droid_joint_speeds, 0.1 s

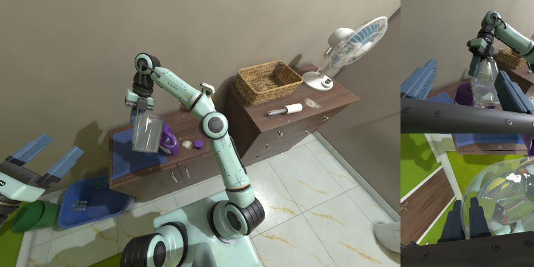R joints -10 57 67 40 150 -102 50, 411 114 372, -33 53 -78, -5 -83 -55, 13. L joints -9 -36 -29 120 55 56 82, 292 269 493, 76 -64 -7, -64 -76 -3, 94. Torso joints 337. Camera 20 -23 808, 49 -18 -85, -34 -94 0

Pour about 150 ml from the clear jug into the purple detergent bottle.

[0.00, -0.01, 0.00, -0.03, 0.00, -0.03, -0.01, 1.00, 0.00, 0.00, 0.00, 0.00, 0.00, 0.00, 0.00, 0.00, 0.000]
